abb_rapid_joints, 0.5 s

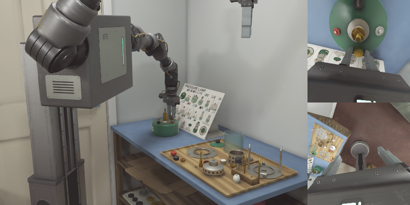R joints 141 -1 -131 70 -74 61 150, 555 -103 607, 0 0 -100, 0 -100 0, 110. L joints 10 87 -83 49 -22 36 124, 120 848 96, 0 0 -100, -74 67 0, 36. Torso joints 891. Base. Camera 580 -1041 639, -28 93 -23, 96 28 -2
T_ROB_R: MoveAbsJ [141.0,-1.3,-131.1,69.8,-74.0,61.3,150.2], vmax, fine, tool0;
T_ROB_R: g_MoveTo 110.0;
T_ROB_L: MoveAbsJ [10.1,86.6,-82.5,48.7,-21.9,35.7,124.5], vmax, fine, tool0;
T_ROB_L: g_MoveTo 35.5;
Set_torso [890.7];
Set_base [0.0,0.0,0.0];

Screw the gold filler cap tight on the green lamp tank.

T_ROB_L: MoveAbsJ [12.6,86.6,-85.8,48.7,-21.0,35.8,88.2], vmax, fine, tool0;
T_ROB_L: g_MoveTo 26.7;
